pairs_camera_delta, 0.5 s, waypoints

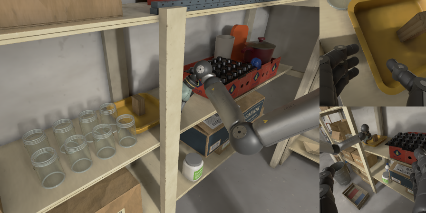R 849 -245 809, -98 12 15, 9 -40 91, 126, tips 0 -75 145, 23 74 147, 0 74 147, -23 74 147. L 30 5 932, -63 67 39, -23 -65 73, 46, tips 0 32 145, 23 -31 147, 0 -31 146, -23 -31 147. Camera 1568, -1 -86 -52

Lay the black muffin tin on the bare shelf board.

R: position x=+0 y=+0 z=+0 rotation rx=+0.1 ry=+0.0 rz=+0.1 | L: position x=+24 y=-22 z=+6 rotation rx=-21.2 ry=+11.3 rz=+23.5 grip=+1 thumb thumb_x=+0 thumb_y=+0 thumb_z=+0 index index_x=+0 index_y=+0 index_z=+0 middle middle_x=+0 middle_y=+0 middle_z=+0 ring ring_x=+0 ring_y=+0 ring_z=+0
